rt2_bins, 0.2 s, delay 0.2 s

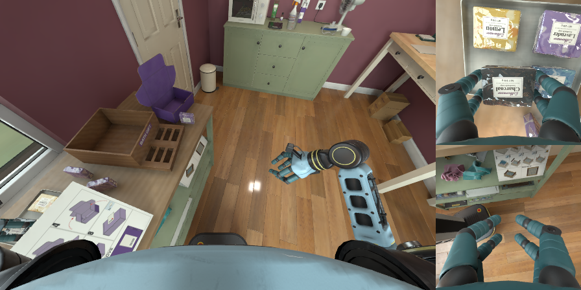R 367 -221 980, 22 48 -85, 91 -42 0, 22, tips 19 -19 131, 19 19 131, -19 19 131, -19 -19 131. L 180 702 884, 17 4 -98, -7 -100 -6, 77, tips 19 46 131, 19 -47 131, -19 -47 131, -19 46 131. Base. Head 0 54. Camera 123 2 1477, 58 0 -81, 0 -100 0

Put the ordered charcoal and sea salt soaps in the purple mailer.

0 128 128 128 128 128 128 205 128 128 128 128 128 128 128 128 128 128 128 128 125 107 128 128 128 127 113 128 128 128 128 128 128 128 128 128 128 128 128 128 128 128 128 128
